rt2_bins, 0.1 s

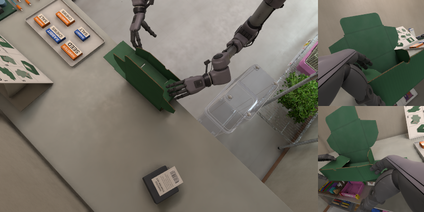R 408 -125 906, 7 81 -58, 100 -5 4, 96, tips 15 -8 124, 26 104 125, 5 103 125, -16 103 122, -39 97 106. L 504 141 915, 39 -49 -78, -80 25 -55, 92, tips 15 7 124, 25 -100 125, 5 -100 126, -16 -102 121, -39 -98 105. Base. Camera 975 252 1961, -31 -10 -95, -64 76 13

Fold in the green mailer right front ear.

0 138 130 129 128 128 128 46 128 130 128 128 125 127 128 125 128 128 125 128 128 126 129 128 128 128 128 128 128 13 128 128 128 128 128 128 128 128 128 128 128 128 128 128 128 128 128 128
